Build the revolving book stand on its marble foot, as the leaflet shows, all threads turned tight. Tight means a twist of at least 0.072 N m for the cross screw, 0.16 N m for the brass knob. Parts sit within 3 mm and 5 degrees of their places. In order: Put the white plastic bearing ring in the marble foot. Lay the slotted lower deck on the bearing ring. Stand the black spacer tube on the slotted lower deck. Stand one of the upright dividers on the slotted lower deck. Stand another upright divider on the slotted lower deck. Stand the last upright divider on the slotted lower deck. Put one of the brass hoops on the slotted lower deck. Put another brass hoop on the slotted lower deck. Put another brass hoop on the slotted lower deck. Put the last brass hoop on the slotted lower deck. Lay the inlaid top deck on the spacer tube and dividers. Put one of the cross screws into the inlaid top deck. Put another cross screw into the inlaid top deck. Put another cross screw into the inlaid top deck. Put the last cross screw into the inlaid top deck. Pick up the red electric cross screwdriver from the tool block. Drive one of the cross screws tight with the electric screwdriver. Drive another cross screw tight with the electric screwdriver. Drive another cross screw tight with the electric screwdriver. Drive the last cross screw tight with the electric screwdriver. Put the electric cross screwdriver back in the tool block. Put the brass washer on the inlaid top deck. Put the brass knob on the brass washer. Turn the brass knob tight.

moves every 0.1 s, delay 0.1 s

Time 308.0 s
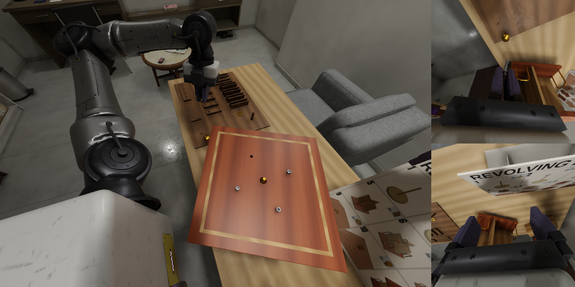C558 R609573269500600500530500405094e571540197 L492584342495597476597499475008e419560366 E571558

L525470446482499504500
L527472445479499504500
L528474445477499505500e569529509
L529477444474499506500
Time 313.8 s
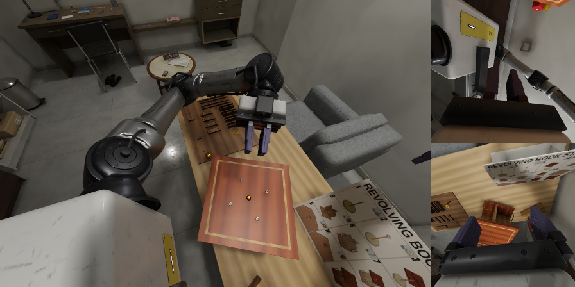C558 R612566271500600500532500405094e575533199 L522564285482531407598501481018e470588367 E571558

R500488500e502484498 L500488500e497483500
R500493500e501489499 L500493500e498489500
Re500496500
hold
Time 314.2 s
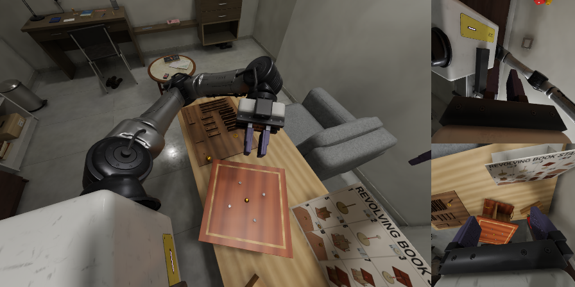C558 R610572271500600500532500405094e573539199 L520569285482531407598501481018e467594367 E571558

hold
hold
hold
B496500500
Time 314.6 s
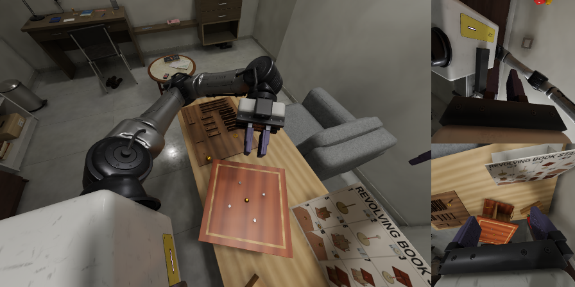C558 R610572271500600500532500405094e573539199 L520569285482531407598501481018e467594367 E571558

B485500500
B471500500
B463500500
B466500500
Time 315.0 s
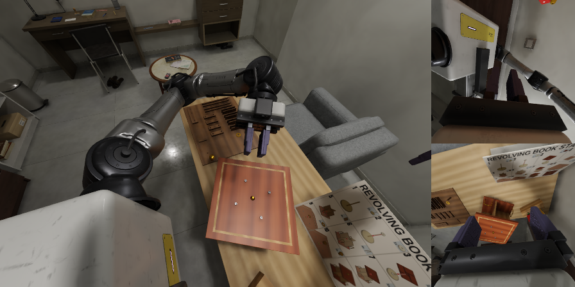C557 R608569269500600500533500406094e572535197 L518566283482531407598501482018e466590364 E571558

B479500500
hold
hold
L502499501
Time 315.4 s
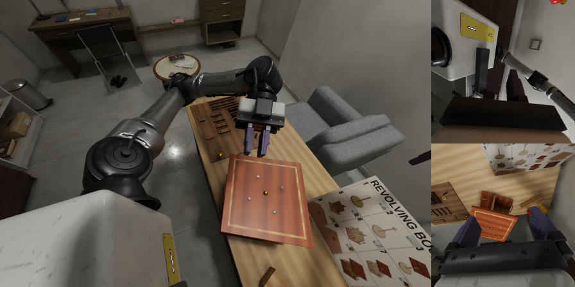C558 R610573272500600500532500405094e573539200 L520570287482531407598501481018e468594369 E571558

hold
hold
hold
hold
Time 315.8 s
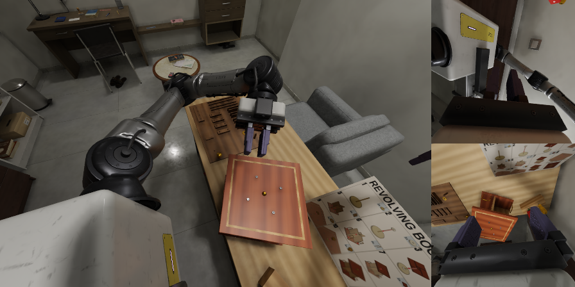C558 R609573272500600500532500405094e572539200 L519570287482531407598501481018e467594369 E571558

E491501
E468503
E435506
E402509
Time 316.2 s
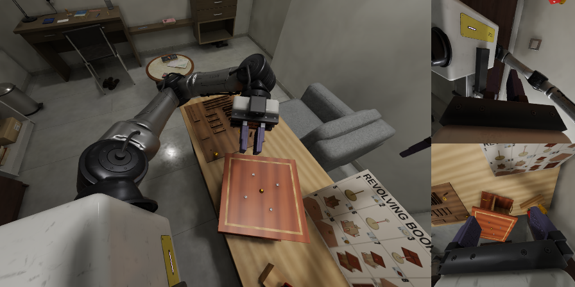C558 R608567276500600500536500407094e575534202 L518564287486531406599501486018e461589366 E564558

E378512
E367513
E371513
E389511
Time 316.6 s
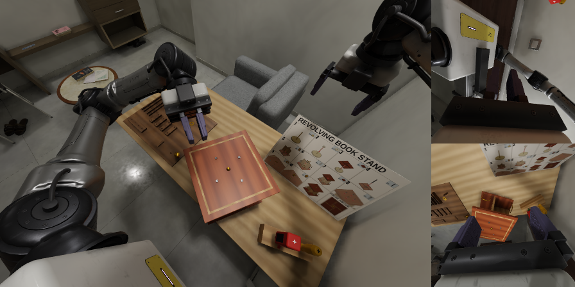C561 R577570323500600500575500434094e581537242 L492568291531531410595501533018e406592336 E533561

E420508
hold
hold
hold
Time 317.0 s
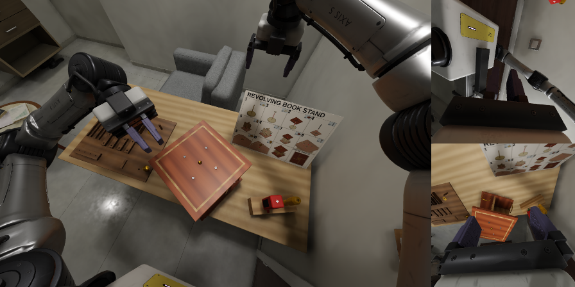C562 R537569345500600500595500468094e571536272 L470566282563531429575501567018e374591290 E518563

hold
hold
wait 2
R500488504504500499500 L504489500501499506540
R499474508509500497500 L510479500503497513540
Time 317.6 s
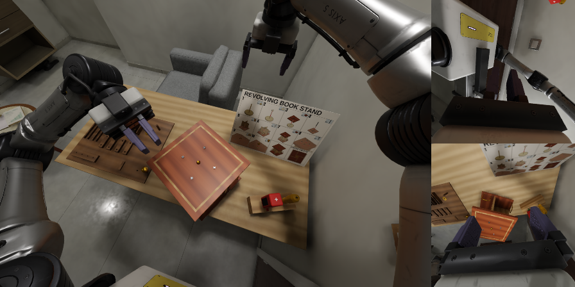C563 R534569346500600501595500470094e570535273 L469566282564531430573502568018e374589289 E517563

R499457513515500495500 L521479499505495520540
R498447515519500494500 L532487497507493524540
R497440513521500494500 L542500494508490526540
R496437511521500494500 L548513491508489526532
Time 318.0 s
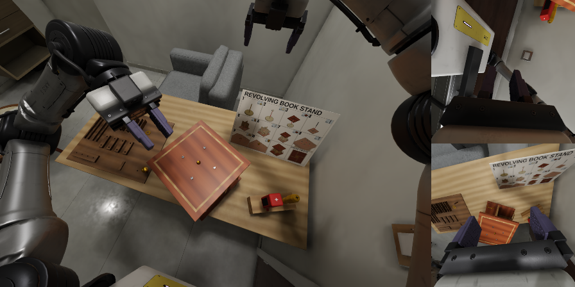C563 R534549351508597524595500470094e566523269 L480559281556556439564517575038e390576304 E517563

R496438508520500494500 L551524488508489524500
R495442505519500494500 L551531488509488522500
R495451502516500495500 L549535488509488520500
R496460500513500496500 L548538488509489518500
